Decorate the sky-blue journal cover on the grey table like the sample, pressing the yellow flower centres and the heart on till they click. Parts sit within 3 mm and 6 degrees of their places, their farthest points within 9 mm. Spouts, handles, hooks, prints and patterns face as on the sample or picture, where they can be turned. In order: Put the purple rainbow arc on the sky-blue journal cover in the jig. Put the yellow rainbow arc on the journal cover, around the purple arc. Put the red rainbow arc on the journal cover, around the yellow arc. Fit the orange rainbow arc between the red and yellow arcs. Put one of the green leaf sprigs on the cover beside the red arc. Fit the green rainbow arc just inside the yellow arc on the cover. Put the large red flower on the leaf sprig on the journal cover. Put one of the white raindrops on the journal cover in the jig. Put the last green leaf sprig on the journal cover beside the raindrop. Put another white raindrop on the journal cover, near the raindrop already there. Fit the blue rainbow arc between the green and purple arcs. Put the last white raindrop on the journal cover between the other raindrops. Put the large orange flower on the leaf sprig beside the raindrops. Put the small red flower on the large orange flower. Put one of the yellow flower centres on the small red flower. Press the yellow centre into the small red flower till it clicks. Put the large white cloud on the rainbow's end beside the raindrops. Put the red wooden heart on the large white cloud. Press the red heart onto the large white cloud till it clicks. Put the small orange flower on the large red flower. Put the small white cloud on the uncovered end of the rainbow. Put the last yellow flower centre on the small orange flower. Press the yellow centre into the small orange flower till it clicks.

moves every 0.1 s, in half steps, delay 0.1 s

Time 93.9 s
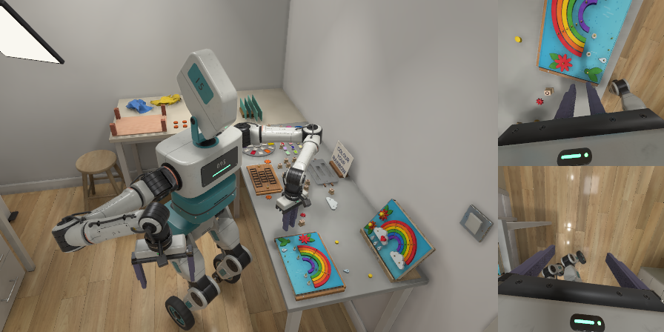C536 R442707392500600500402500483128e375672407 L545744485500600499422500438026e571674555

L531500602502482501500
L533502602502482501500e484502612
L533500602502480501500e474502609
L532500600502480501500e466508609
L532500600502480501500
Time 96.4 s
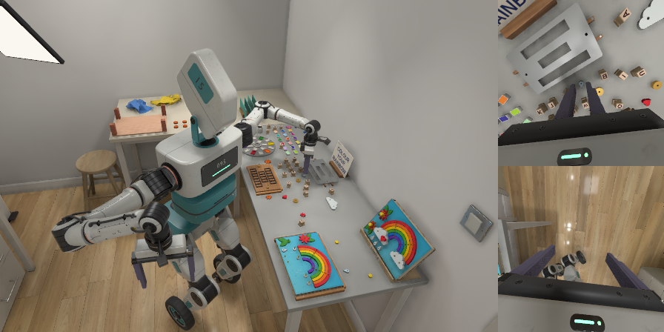C536 R442707392500600500402500483128e375672407 L579754592499600500482500402026e520686637

hold
hold
L498506499
L498512499
L500522500499500497500
L502528501
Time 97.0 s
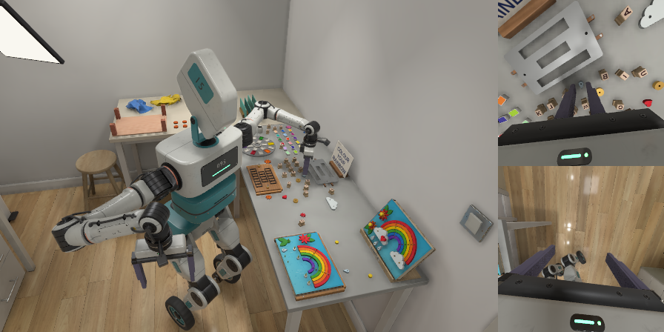C536 R442707392500600500402500483128e375672407 L579755592499600500482500402026e520686637

L500528500e503508497
L501524498e503506499
L501516498
L499508502
L500502500
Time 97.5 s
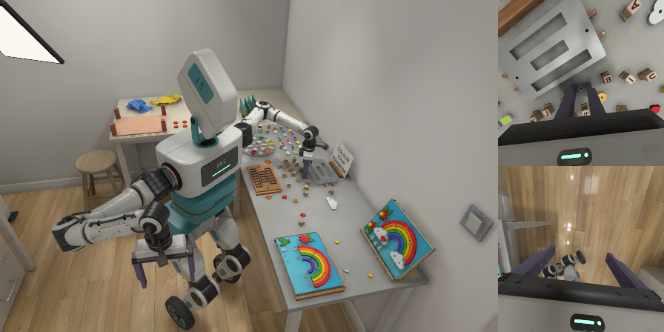C536 R442707392500600500402500483128e375672407 L579762592500600500482500402026e519687637

hold
hold
L500500500500500500474
hold
hold
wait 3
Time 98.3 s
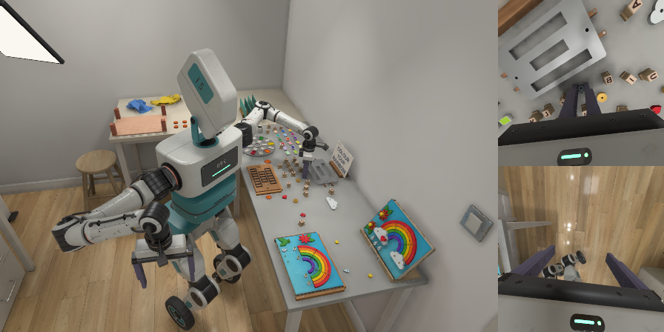C536 R442707392500600500402500483128e375672407 L579762592500600500482500402014e519687637

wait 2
L500494500
L500486500
L498470499502502501500
L497456495502504501500
L495446475500512500500
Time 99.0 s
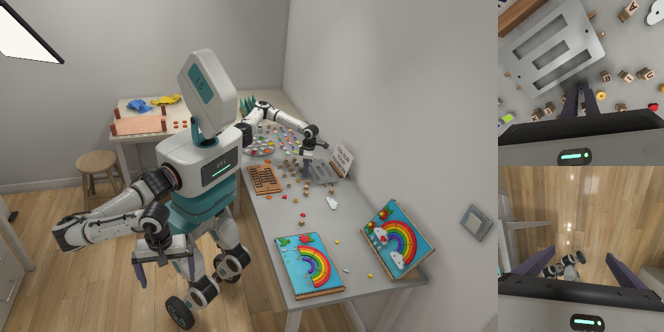C536 R442707392500600500402500483128e375672407 L579759592501600500482500402014e519687637

L489444455499524502500
L480450429499540502500e541500483
L476460409500550500500e553500477
L474476400500554500500
L473490397499556502500
